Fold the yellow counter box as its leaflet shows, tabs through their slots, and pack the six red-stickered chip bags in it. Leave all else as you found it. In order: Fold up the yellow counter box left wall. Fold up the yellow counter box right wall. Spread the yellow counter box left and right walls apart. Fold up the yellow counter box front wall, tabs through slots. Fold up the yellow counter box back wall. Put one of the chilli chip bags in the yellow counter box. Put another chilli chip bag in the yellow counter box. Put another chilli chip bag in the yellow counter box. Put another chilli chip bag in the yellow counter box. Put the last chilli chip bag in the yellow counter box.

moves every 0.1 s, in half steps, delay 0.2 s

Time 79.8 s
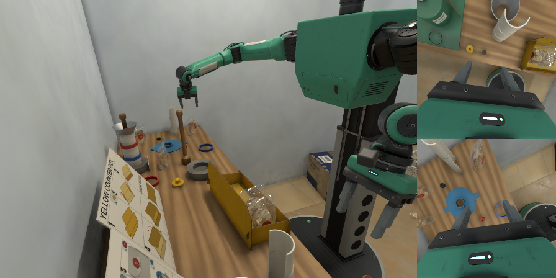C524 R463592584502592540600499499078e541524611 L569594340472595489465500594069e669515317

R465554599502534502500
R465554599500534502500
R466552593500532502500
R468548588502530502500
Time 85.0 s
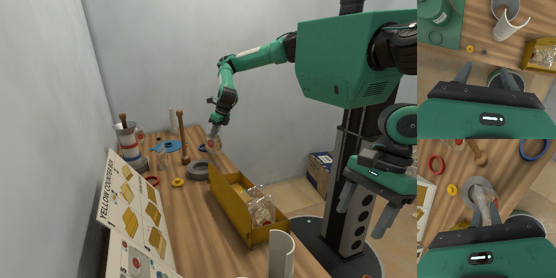C524 R498611501463593505548514586018e521541586 L569594340472595489465500594069e669515317

R539498377498460500500
R540498379498462500500
R540498379500462500497
R539498377500462500500e470506388
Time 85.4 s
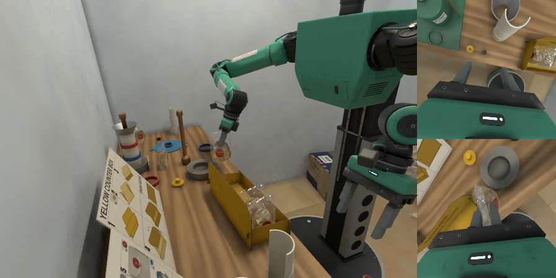C524 R506610474463593495522514597018e511546565 L569594340472595489465500594069e669515317

R539498377498462500500
R540498379498460500500
R542500381500460500500
R538504387500462500500
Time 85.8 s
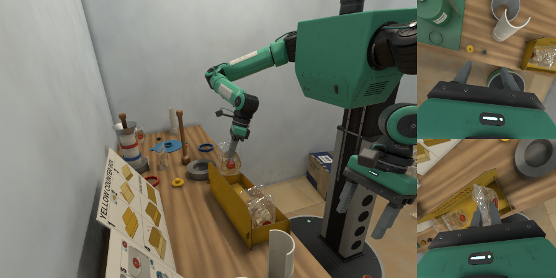C524 R514610447466593485494514599017e506547541 L569594340472595489465500594069e669514317

R535516397498462498500
R525516432498472498500
R510506475498488500500
hold
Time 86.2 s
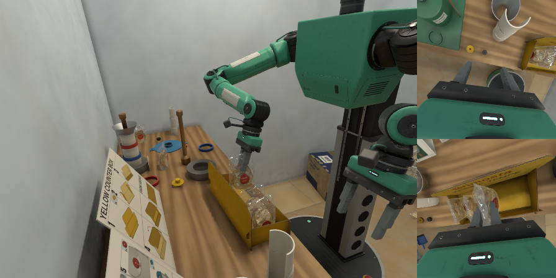C524 R522613424473593477467514593017e507548523 L570594340472595489465500594069e669514317

R500498506
hold
R502518500
R504560498
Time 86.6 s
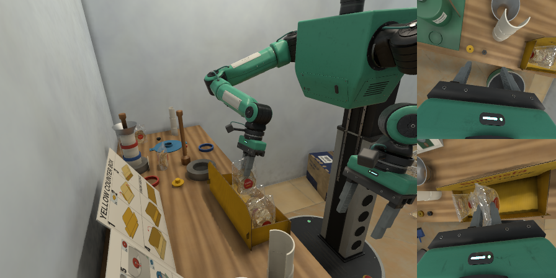C524 R522613423473593476465514593017e507548523 L569594340472595489465500594069e669514317

R506590496
R506590494
R506572494
R506554496
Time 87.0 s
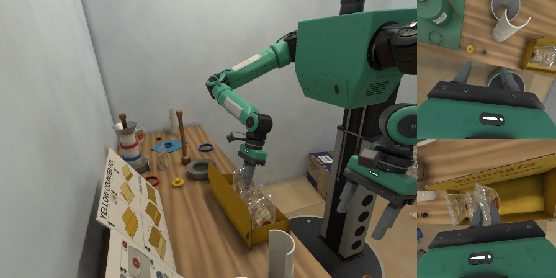C524 R523627421473593476465514593017e510556520 L570594340472595489465500594069e669514317

R502534500
R500514502
R500504504500500500527
hold
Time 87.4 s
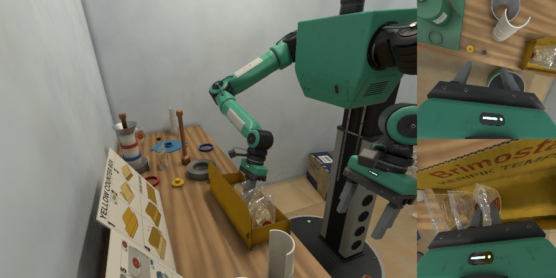C524 R523637420473593476465514593017e512561519 L570594340472595489465500594069e669514317

hold
hold
hold
hold
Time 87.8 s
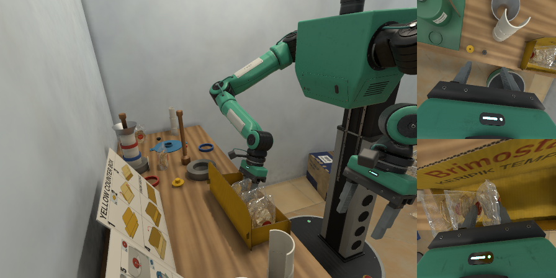C524 R523637420473593476465514593044e512561519 L569594340472595489465500594069e669514317

R500468504500500500507
R499436508500500500516
R498408506
R499398508
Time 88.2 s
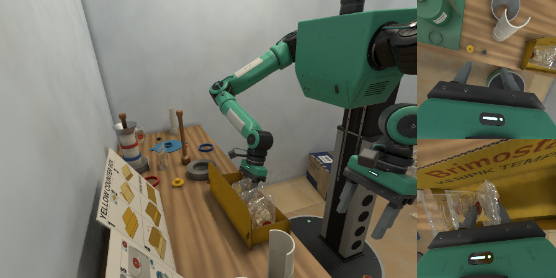C524 R523633420473593476465514593054e510557520 L569594340472595489465500594069e669514317

R498404526502500502500
R494418551506500502500
R489428573508500501500
R486434585508500503500e487458565
